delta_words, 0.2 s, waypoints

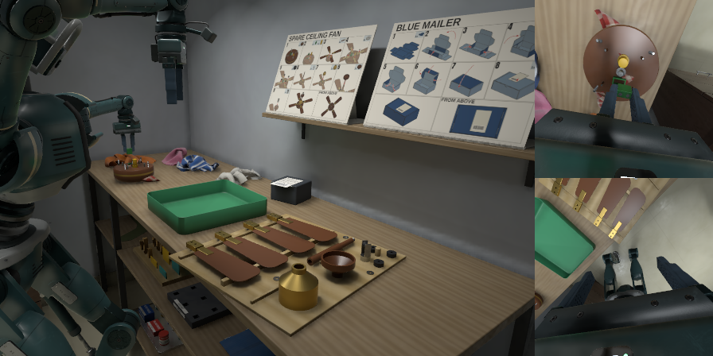R -210 54 891, 0 100 0, 10 0 -99, 110. L -625 336 1706, 1 100 -1, -83 0 -56, 23. Base. Camera 477, 0 26 96, 100 -1 0

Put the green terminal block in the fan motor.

R right 0 L left 7 down 10 away 10 ccw 1 close 23 B500500500
